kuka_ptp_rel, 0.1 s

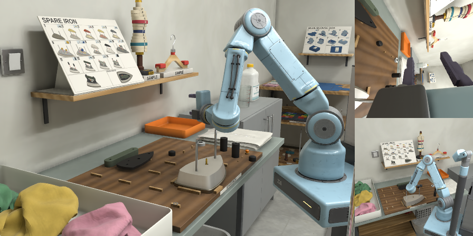R joints 34 34 42 136 -154 126 22, 468 -180 245, 30 -95 -9, 4 -9 100, 50. Torso joints 527. Base. Camera 797 1081 513, -21 -95 -22, -98 21 0

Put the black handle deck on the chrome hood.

PTP_REL {A1 0.04, A2 0.06, A3 -0.02, A4 -0.07, A5 -0.03, A6 -0.07, A7 -0.02}
SET_base({forward 10.9, left 15.2, turn_left -3.40})
